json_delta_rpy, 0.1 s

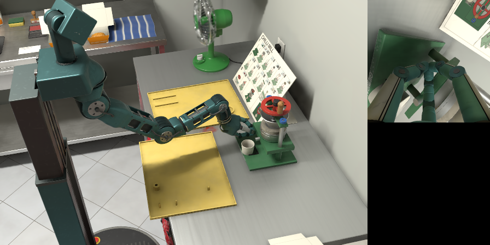R 720 120 57, 83 -1 -55, 55 0 83, 0, tips 0 -8 154, 6 4 152, -6 3 153. Base. Camera 178 -1266 1356, 13 75 -64, 98 -20 -4

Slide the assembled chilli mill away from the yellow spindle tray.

{"arm": {"position": {"x": 1.9, "y": 0.6, "z": 0.5}, "rotation": {"roll": 0.0, "pitch": 0.0, "yaw": -0.2}}}
